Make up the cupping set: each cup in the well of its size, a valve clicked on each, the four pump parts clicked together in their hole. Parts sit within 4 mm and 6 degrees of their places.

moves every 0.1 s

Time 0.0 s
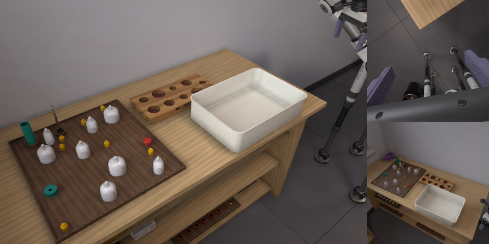C540 R663629523500600500469500595110e675614601

hold
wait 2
R500501500e500496502
Re500494504
Re499494504
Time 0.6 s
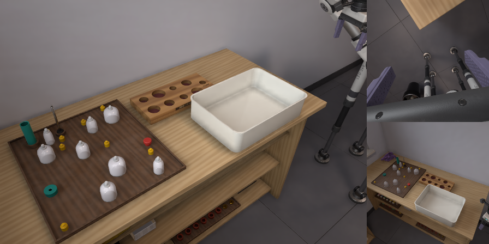C540 R663629523500600500469500595110e675612601

Re498494504
Re498493504
Re498492505
Re497491505
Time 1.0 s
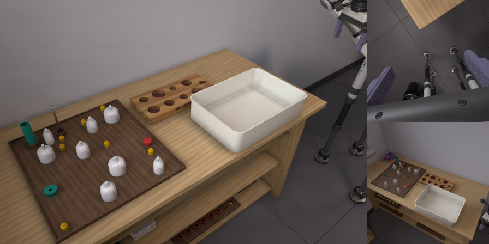C540 R663629523500600500469500595110e674609603

Re497490505
Re497489506
Re497488506
Re497487506
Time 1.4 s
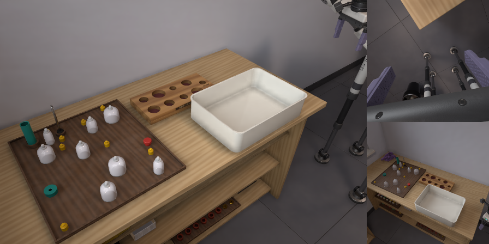C540 R663629523500600500469500595110e673604606

Re497488506
Re497488505
R499500500e498488505
R499500500e498488504
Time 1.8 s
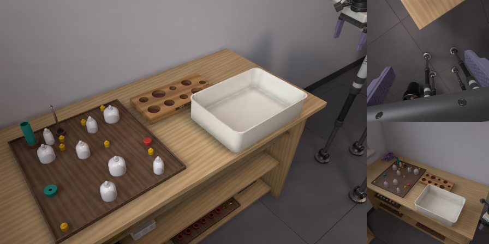C540 R662629523500600500469500595110e672599608

Re497489504
Re497488504
Re498487504
Re498487504
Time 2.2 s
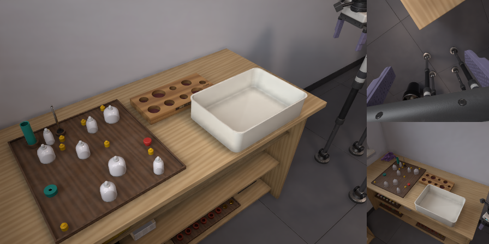C540 R663629523500600500469500595110e670594610

Re497488503
Re498489503
Re498490502
R499499500e498492502
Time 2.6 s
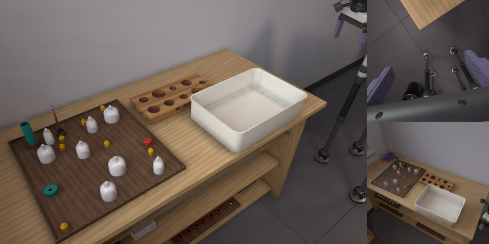C540 R663629523500600500469500595110e669589611

Re499493501
R500499500e499494501
Re499495501
hold
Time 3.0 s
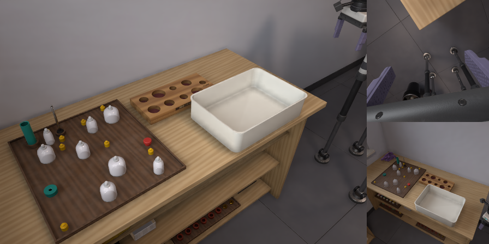C540 R663629523500600500469500595110e669586611

hold
hold
hold
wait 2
B501502499
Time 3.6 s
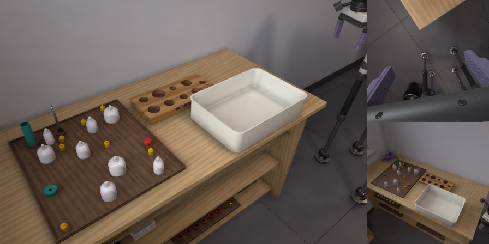C540 R663629523500600500469500595110e669586611

B502505497
B503507496
B504508495
B505509494
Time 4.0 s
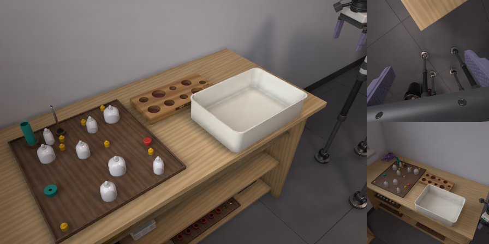C540 R662629521500600500470500595110e669586610

B506510493
B507512492
B507514491
B508516490
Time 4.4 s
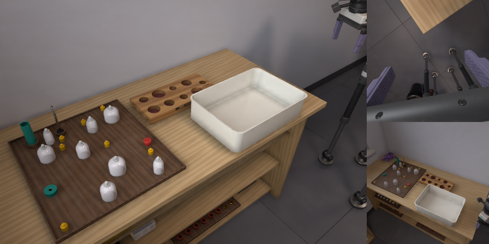C540 R659629519500600500472500596110e669586607

B509517489
B510519488
B510521488
B511522487
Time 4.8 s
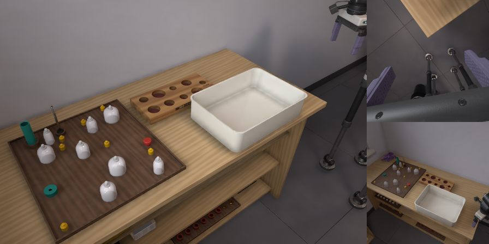C540 R656629514500600500476500597110e668586602

B512523485
B513525484
B514526483
B515527483
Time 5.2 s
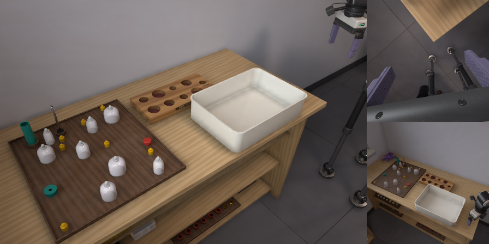C540 R651629509500600500480500598110e667586596

B515529482
B516530481
B517532480
B517533479
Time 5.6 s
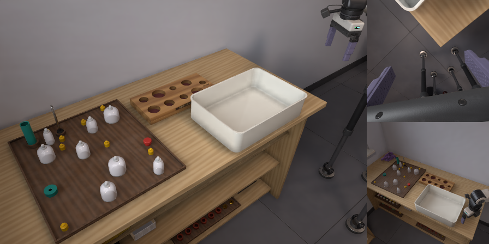C540 R644629502500600500486500599110e666586588

B518534478
B519535478
B519536477
B519537476
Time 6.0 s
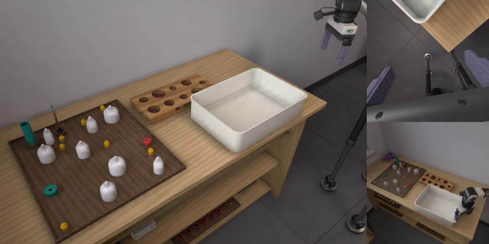C540 R636629496500600500493500600110e664586580

B520538476
B521539476
B522540475
B522540474
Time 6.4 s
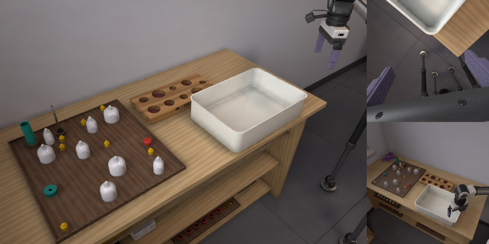C540 R627629488500600500500500600110e660586570

B522541473
B522542473
B523543473
B524543473
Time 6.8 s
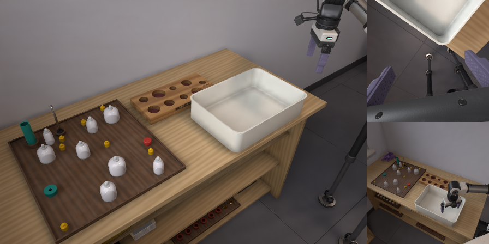C540 R616629482500600500509500600110e656586561

B524544472
B524544471
B524545471
B524545471
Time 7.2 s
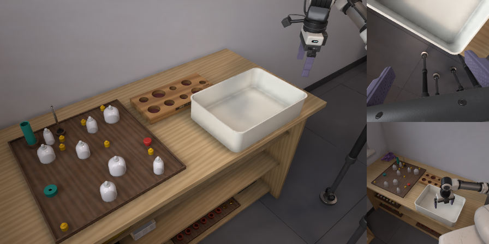C540 R604629476500600500517500599110e651586551

B524546471
B525546471
B525546471
B525546471
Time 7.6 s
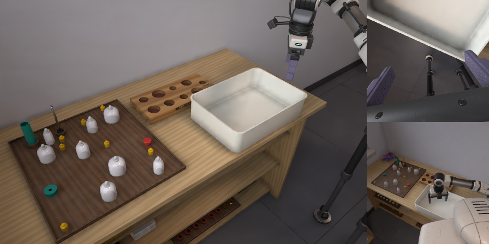C540 R591629470500600500526500597110e645586541

B525546471
B525546471
B524546470
B524546470
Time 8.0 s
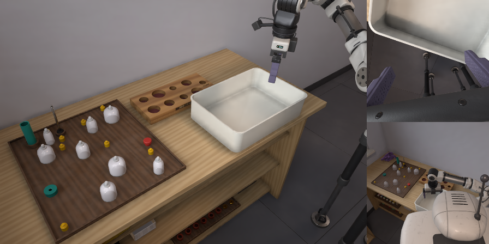C540 R578629466500600500534500594110e637586532

B525546471
B525545471
B524545471
B524545472
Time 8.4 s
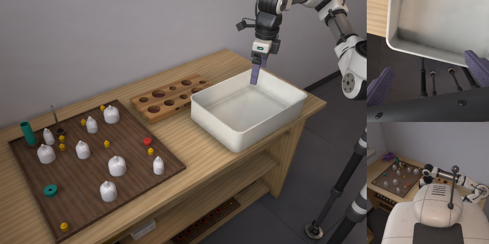C540 R564629463500600500543500590110e630586523

B524545472
B524544472
B523543472
B523542473
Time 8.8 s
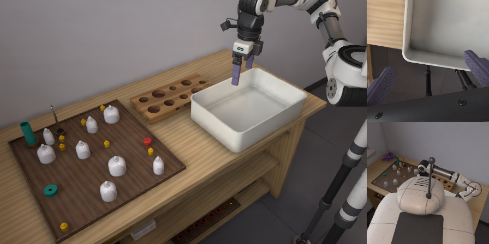C540 R551629461500600500550500586110e621586516

B523542473
B522542474
B522541474
B521540475
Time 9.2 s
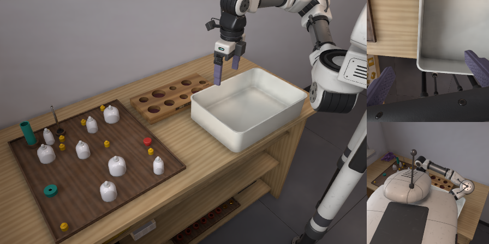C540 R538629461500600500557500582110e613586509

B521539475
B520538476
B520537476
B519536477
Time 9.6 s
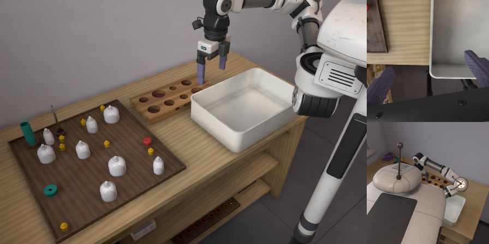C540 R527629461500600500563500578110e604586504

B519535478
B518534478
B517533479
B517532480
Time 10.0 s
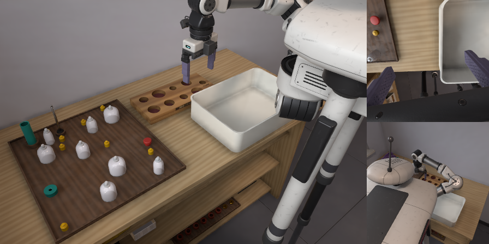C540 R517629462500600500568500573110e597586500

B516530481
B515529482
B514528482
B514526483
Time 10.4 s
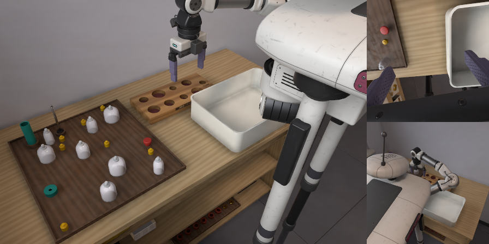C540 R508629464500600500572500569110e590586497

B513525484
B513523485
B512522486
B511521487
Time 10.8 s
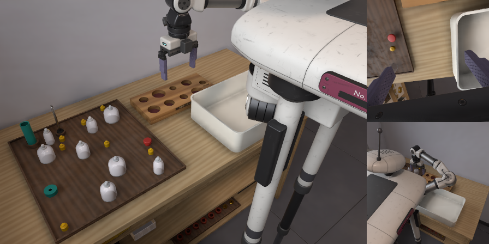C540 R501629465500600500575500566110e585586495

B509519488
B509517489
B508516490
B507514491
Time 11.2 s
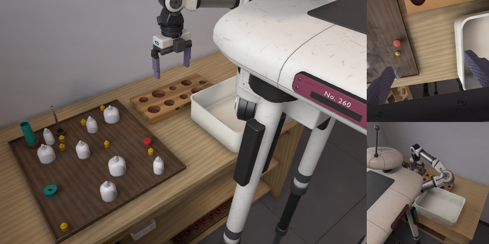C540 R496629467500600500577500563110e580586493

B506513492
B506511493
B505509494
B504507496
